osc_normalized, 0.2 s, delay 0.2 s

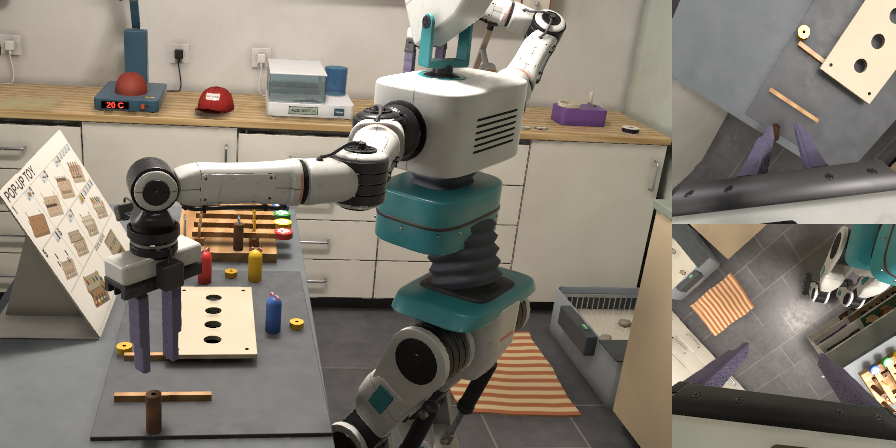R 346 -371 313, 0 0 -100, 0 100 0, 128. L 28 773 109, 0 -1 -100, -4 -100 1, 38. Base. Camera -763 1410 693, 57 -75 -35, -78 -63 7

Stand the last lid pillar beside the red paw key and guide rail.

[0.000, 0.000, 0.000, 0.000, 0.000, 0.000, -1.00, -0.024, 0.019, -0.001, 0.000, 0.001, 0.010, 0.41, 0.000, 0.000, 0.000]
